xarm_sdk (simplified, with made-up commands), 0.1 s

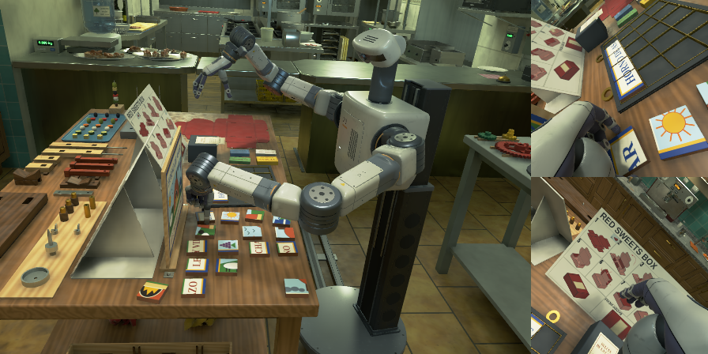R 534 -324 283, 0 0 -100, 100 0 0, 96, tips 15 -12 123, 21 106 124, 4 106 125, -13 107 122, -28 104 102. L 606 72 19, 0 0 -100, -1 100 0, 41, tips 15 -9 124, 15 -85 126, 6 -44 74, -10 -40 66, -21 -39 60. Base. Camera 718 1161 667, -24 -87 -43, -97 23 6
right.set_servo_cartesian([534.4, -323.7, 283.0, -180.0, 0.0, 90.0])
right.set_gripper_position(850)
right.move_thumb(14.9, -12.0, 123.1)
right.move_index(21.1, 105.6, 124.2)
right.move_middle(3.9, 106.3, 125.3)
right.move_ring(-12.5, 106.7, 121.6)
right.move_little(-28.1, 104.4, 102.2)
left.set_servo_cartesian([605.9, 72.5, 18.5, 179.9, -0.2, -179.7])
left.set_gripper_position(359)
left.move_thumb(15.0, -8.8, 124.3)
left.move_index(14.9, -85.1, 125.6)
left.move_middle(6.4, -43.7, 74.3)
left.move_ring(-9.7, -40.1, 65.7)
left.move_little(-21.4, -38.8, 59.9)
base.move(0.0, 0.0, 0.0)

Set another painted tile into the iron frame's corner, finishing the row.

right.set_servo_cartesian([534.3, -323.8, 283.0, -180.0, 0.0, 90.0])
left.set_servo_cartesian([606.4, 72.2, 16.6, 179.9, -0.1, -179.6])
left.set_gripper_position(361)
left.move_thumb(15.0, -8.9, 124.3)
left.move_index(14.8, -85.5, 125.1)
left.move_middle(6.4, -43.7, 73.9)
left.move_ring(-9.7, -40.2, 65.6)
left.move_little(-21.4, -38.8, 59.7)
base.move(0.0, 0.2, 0.0)
